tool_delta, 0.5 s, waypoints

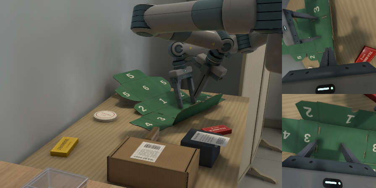R 235 555 1606, 23 95 -20, -65 0 -76, 99. L 249 462 1452, -29 92 27, 71 40 -59, 2. Base. Camera 573, 1 31 95, 100 -3 0

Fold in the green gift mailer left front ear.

R499500508501500499501 L481532486489505499498 B500500500
